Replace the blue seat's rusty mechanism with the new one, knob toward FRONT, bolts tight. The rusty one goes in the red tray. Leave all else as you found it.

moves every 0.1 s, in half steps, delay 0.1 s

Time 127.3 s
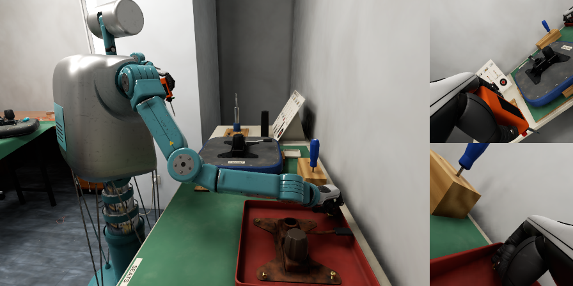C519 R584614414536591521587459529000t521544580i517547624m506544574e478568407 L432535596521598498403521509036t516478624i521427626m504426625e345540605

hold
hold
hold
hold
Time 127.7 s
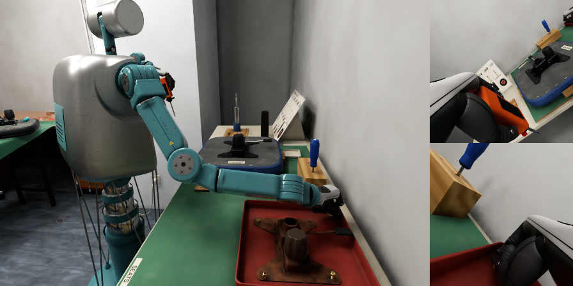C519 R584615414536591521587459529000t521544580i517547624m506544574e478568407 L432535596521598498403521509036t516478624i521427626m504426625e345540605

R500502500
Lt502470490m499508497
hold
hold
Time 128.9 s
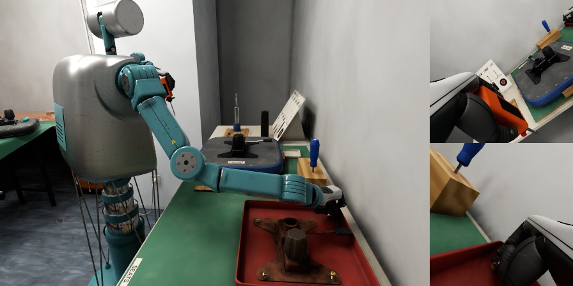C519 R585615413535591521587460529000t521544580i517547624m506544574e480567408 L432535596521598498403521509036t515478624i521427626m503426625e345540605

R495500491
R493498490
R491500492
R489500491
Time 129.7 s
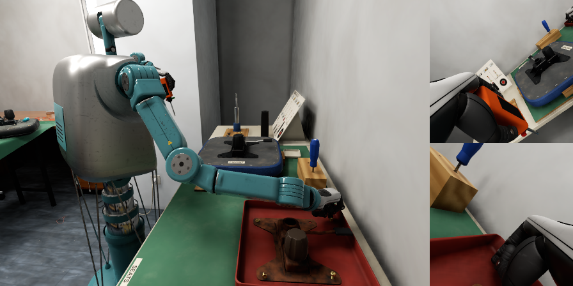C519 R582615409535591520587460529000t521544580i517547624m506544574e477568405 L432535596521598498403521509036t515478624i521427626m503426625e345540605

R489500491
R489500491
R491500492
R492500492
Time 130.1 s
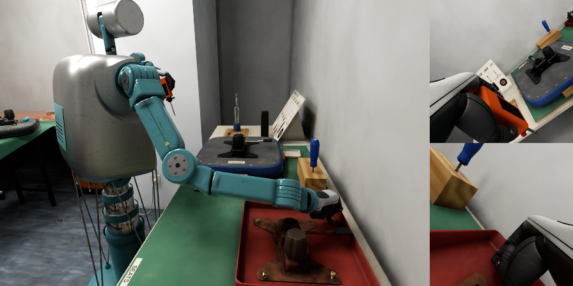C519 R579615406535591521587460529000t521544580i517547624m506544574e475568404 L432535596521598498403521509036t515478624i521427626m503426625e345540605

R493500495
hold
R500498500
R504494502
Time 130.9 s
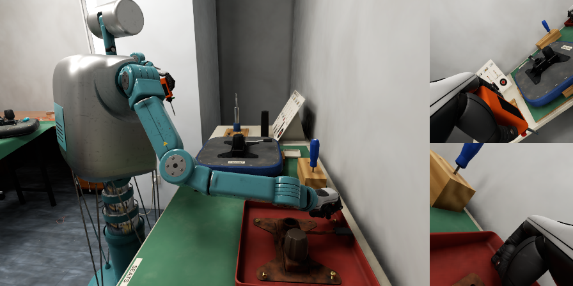C519 R579611406535591520587460529000t521544580i517547624m506544574e474567402 L432535596521598498403521509036t515478624i521427626m503426625e345540605

R492460499496498505500
R483456495491496511500
R475462493486494516500
R468470493484492521500
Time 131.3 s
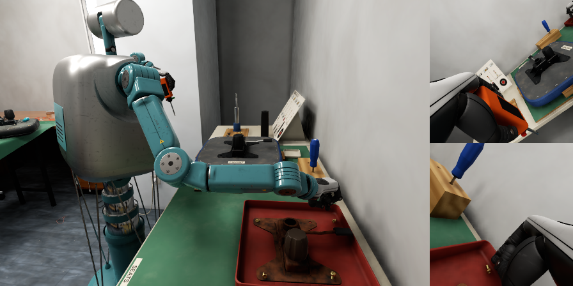C519 R577603406530594517588466533000t521544580i517547624m506544574e471563396 L432535596521598498403521509036t515478624i521427626m503426625e345540605

R468478493484492521500
R472482494486492518500
R482490496
R494496499498498504500
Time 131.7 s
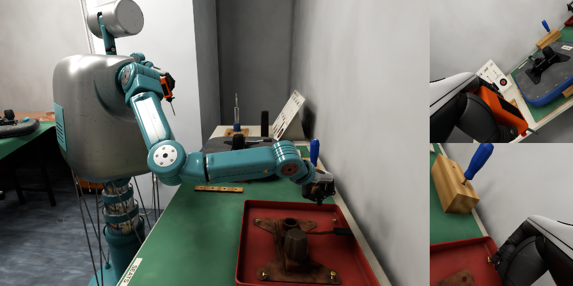C519 R570599404516598507590482541000t521544580i517547624m506544574e470558390 L432535596521598498403521509036t515478624i521427626m503426625e345540605

R500500500
hold
R503502499500502500500
R513506501500510496500
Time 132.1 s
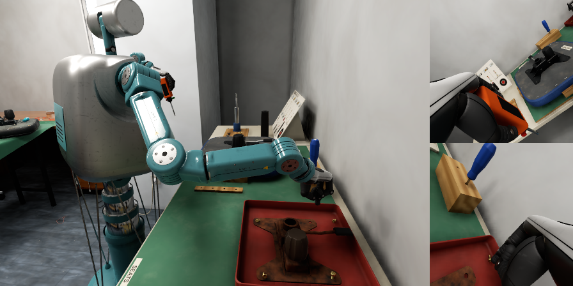C519 R570599404516598507590483540000t521544580i517547624m506544574e470558390 L432535596521598498403521509036t515478624i521427626m503426625e345540605

R526512505501520492500
R534516506503528488500
R539518506502530486500
R539518506502530486500
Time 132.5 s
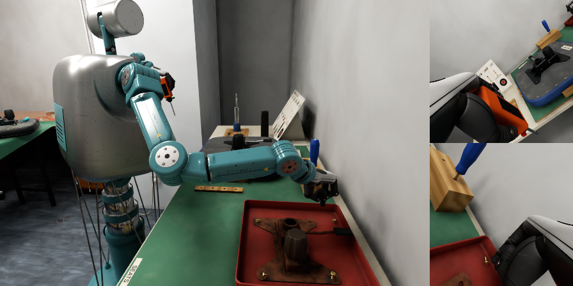C519 R576601405523597506594477526000t521544580i517547624m506544574e471562395 L432535596521598498403521509036t515478624i521427626m503426625e345540605

R539518506502530486500
R533520506501528487500
R526524505502522490500
R514524502501512494500
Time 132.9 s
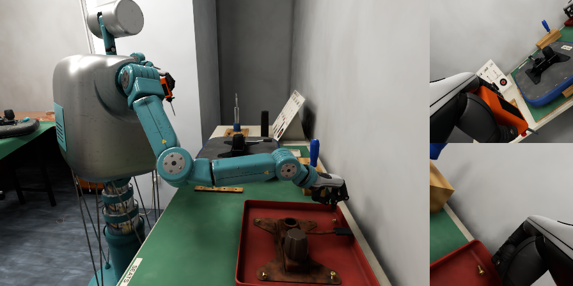C519 R584606406533594501594467504000t521544580i517547624m506544574e474568403 L432535596521598498403521509036t515478624i521427626m503426625e345539605

R504522500
R500512500
R500504500
hold
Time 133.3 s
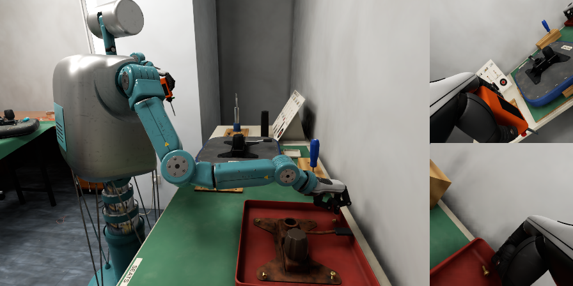C519 R585609406534594501594466503000t521544580i517547624m506544574e474569405 L432535596521598498403521509036t515478624i521427626m503426625e345539605

hold
R500504500
R501512498503502499500
R499518497
R498520499500500500500
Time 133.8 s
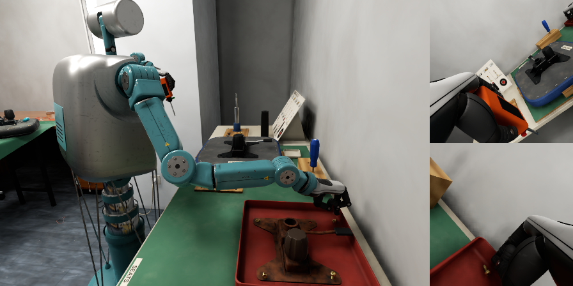C519 R585610406534594501594466502000t521544580i517547624m506544574e474570406 L432535596521598498403521509036t515478624i521427626m503426625e345540605

R500514500
R500508500
Lm501508498
hold
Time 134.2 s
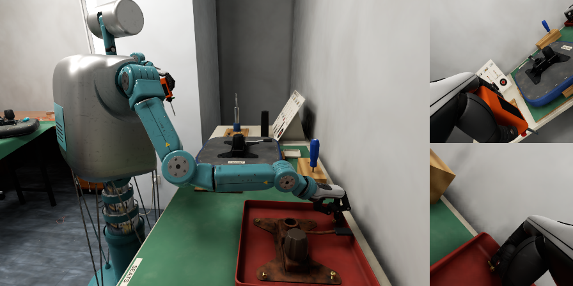C519 R585613406534594501594466502000t521544580i517547624m506544574e474570406 L432535596521598498403521509036t515478624i521427626m503426625e345540605

R500502500
hold
R500502500
R500502500
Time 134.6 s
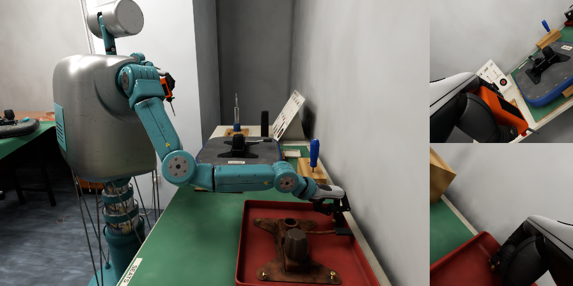C519 R585613406534594501594466502000t521544580i517547624m506544574e474570406 L432535596521598498403521509036t515478624i521427626m504426625e345540605

hold
hold
hold
hold
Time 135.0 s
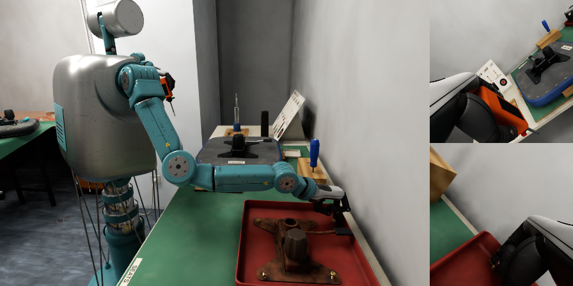C519 R585613406534594501594466502000t521544580i517547624m506544574e474570406 L432535596521598498403521509036t515478624i521427626m504426625e345540605

R500502500
hold
R499504502
hold
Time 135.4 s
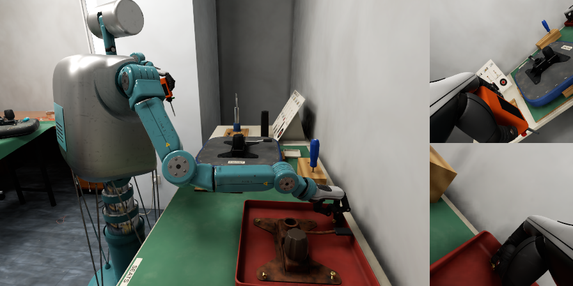C519 R585614406534594501594466502000t521544580i517547624m506544574e474570406 L432535596521598498403521509036t515478624i521427626m504426625e345540605

R498504499
Ri500502501
hold
R497502497
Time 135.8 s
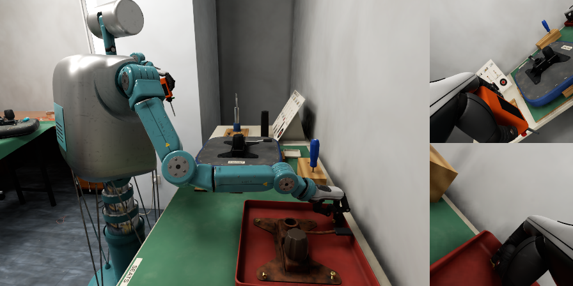C519 R585614406534594501594466502000t521544580i517548625m506544574e474570406 L432535596521598498403521509036t515478624i521427626m504426625e345540605

R496502494
R494502493
R492502492
R491504492
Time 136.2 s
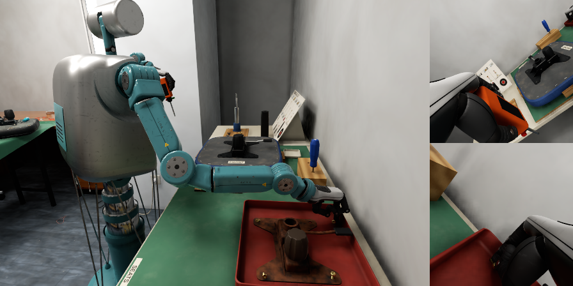C519 R583614405534594501594466502000t521544580i517549625m506544574e473570405 L432535596521598498403521509036t515478624i521427626m504426625e345540605

R490504489
R489502486i500498499
R489502486
R489502486
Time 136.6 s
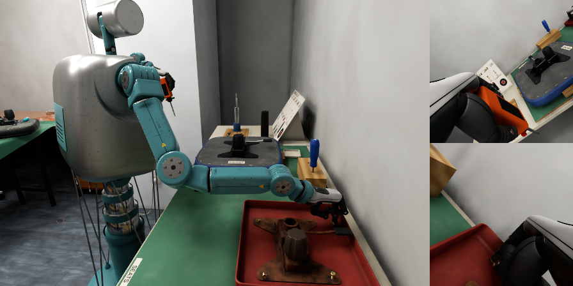C519 R581614402534594501594466502000t521544580i517549625m506544574e471570403 L432535596521598498403521509036t515478624i521427626m504426625e345540605

R488502488i499501501
R488502488
R489502486i500499500
R490502487i500496499
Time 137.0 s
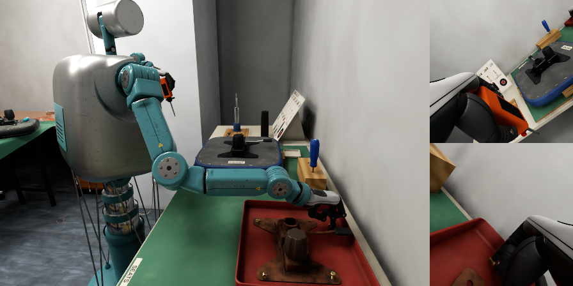C519 R579614400534594501594466502000t521544580i517549625m506544574e468569401 L432535596521598498403521509036t515478624i521427626m504426625e345540605

R491502490
R492500492i500499500
hold
R497500497i500502501
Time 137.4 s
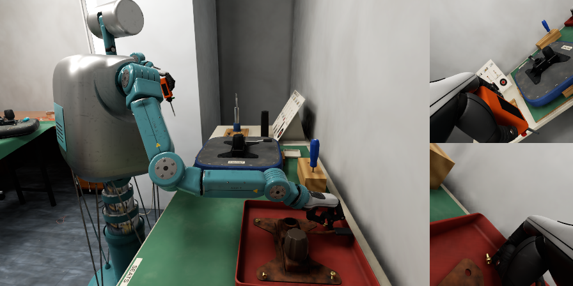C519 R577615398534594501594466502000t521544580i517547624m506544574e467569400 L432535596521598498403521509036t515478624i521427626m504426625e345540605

hold
hold
Lt504470490
hold
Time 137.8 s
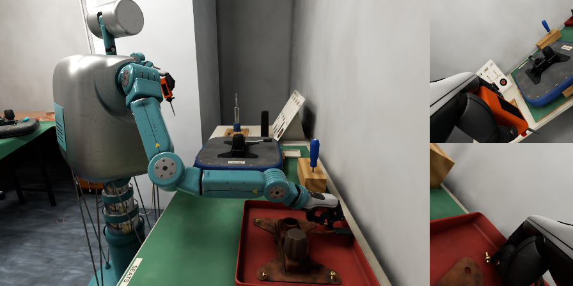C519 R577615398534594501594466502000t521544580i518547624m506544574e467569400 L432535596521598498403521509036t515478624i521427626m504426625e345540605

hold
R500494500
R501484498
R501474498500504500500
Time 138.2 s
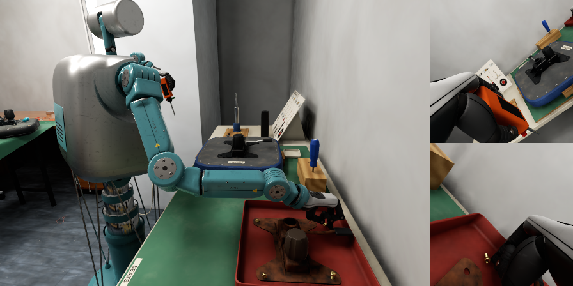C519 R577613398534594501594466502000t521544580i518547624m506544574e467569400 L432535596521598498403521509036t515478624i521427626m504426625e345540605

R500468500501508503500
R498466505503516508500
R497468507502526510500
R496472509504532511500
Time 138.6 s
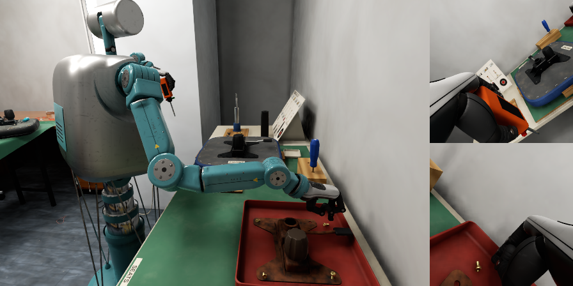C519 R576606399529596498595471488000t521544580i518547624m506544574e467571403 L432535596521598498403521509036t515478624i521427626m504426625e345539605

R494476508503532512500
R494478508503532512500
R495478511503532512500
R497478512503532512500
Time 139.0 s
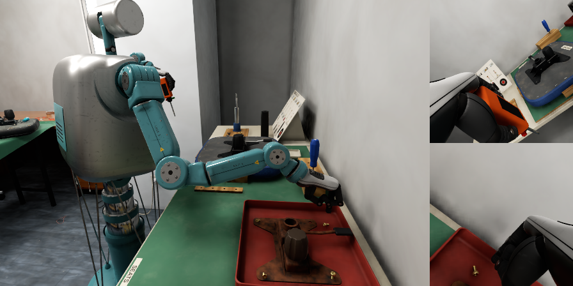C519 R575602400521598496592479468000t521544580i518547624m506544574e471574411 L432535596521598498403521509036t515478624i521427626m504426625e345539605

R496476509503532512500
R495478511503532512500
R495478511503532512500
R497484507502524510500
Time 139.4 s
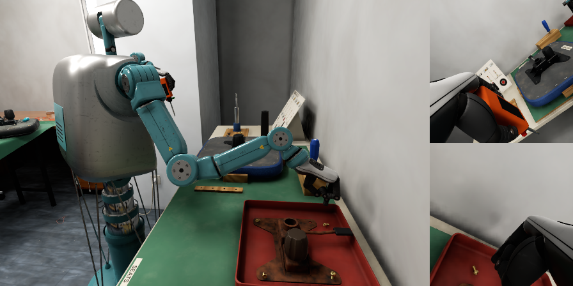C519 R574597402511599494584488447000t521544580i518547624m506544574e478574417 L432535596521598498403521509036t515478624i521427626m504426625e345539605

R499492502500512504500
hold
hold
hold
Rt500501503i499505501
